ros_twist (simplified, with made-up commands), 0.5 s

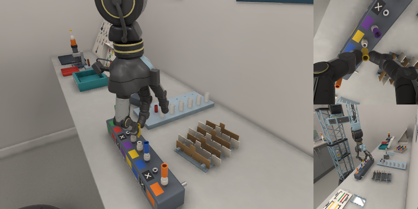R 532 -200 149, 3 2 -100, 81 59 4, 7, tips 0 -17 175, 30 99 175, 0 13 177, -30 95 176. Base. Camera 405 -584 434, 37 78 -50, 90 -44 -2

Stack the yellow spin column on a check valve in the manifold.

twist: {linear: {x: 0.004, y: -0.001, z: -0.020}, angular: {x: 0.03, y: -0.02, z: 0.00}}
gripper: {position: 0.000}
thumb: {thumb_x: 0.000, thumb_y: 0.003, thumb_z: -0.002}
index: {index_x: 0.000, index_y: 0.000, index_z: 0.000}
middle: {middle_x: 0.000, middle_y: -0.002, middle_z: -0.002}
ring: {ring_x: 0.000, ring_y: 0.000, ring_z: 0.000}
cmd_vel: {linear: {x: 0.000, y: 0.000}, angular: {z: 0.000}}
